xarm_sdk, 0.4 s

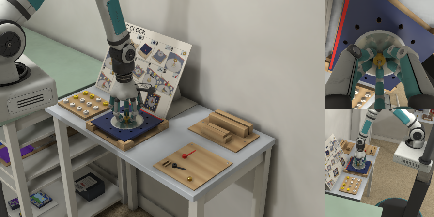R 483 79 50, 0 0 -100, -97 25 0, 32, tips 0 -24 146, 23 -7 147, 14 19 146, -14 19 146, -23 -8 147. Base. Camera -260 -1207 923, 50 71 -49, 81 -58 -1
arm.set_servo_cartesian([483.1, 78.9, 50.3, 179.9, -0.2, -104.6])
arm.set_gripper_position(169)
arm.move_thumb(0.0, -24.0, 146.4)
arm.move_index(22.7, -7.0, 146.6)
arm.move_middle(13.9, 19.2, 146.4)
arm.move_ring(-14.1, 18.9, 146.3)
arm.move_little(-23.0, -7.9, 146.7)
base.move(0.0, 0.0, 0.0)

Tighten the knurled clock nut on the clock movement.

arm.set_servo_cartesian([483.8, 78.9, 50.0, 180.0, -0.1, -105.4])
arm.set_gripper_position(118)
arm.move_thumb(0.0, -19.0, 146.4)
arm.move_index(17.7, -6.0, 146.6)
arm.move_middle(10.9, 15.2, 146.4)
arm.move_ring(-11.1, 15.9, 146.3)
arm.move_little(-18.0, -5.9, 146.7)
base.move(0.0, -0.1, 0.0)
